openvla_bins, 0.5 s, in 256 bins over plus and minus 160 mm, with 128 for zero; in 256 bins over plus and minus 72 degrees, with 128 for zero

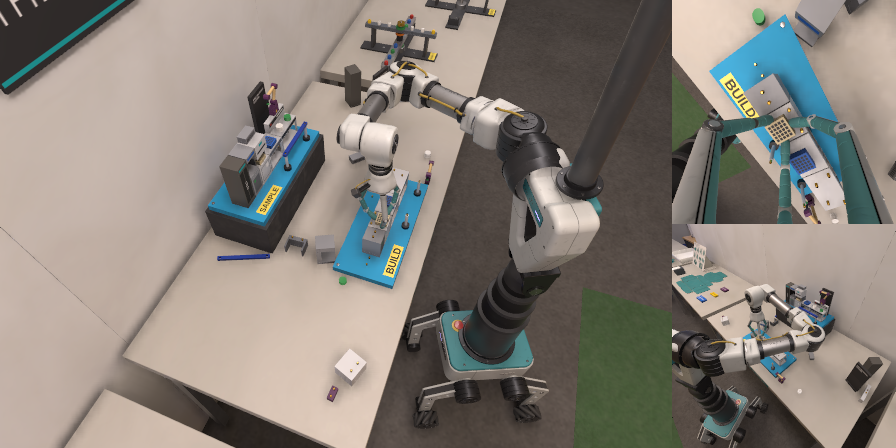R 127 -16 1238, 8 61 79, -13 -78 61, 31, tips 0 -25 199, 13 7 198, -21 15 199. Base. Camera 1084, -3 -60 -80

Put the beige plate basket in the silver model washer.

105 113 105 129 129 130 77 128 120 128 140 135 128 121 132 128 128 128 128
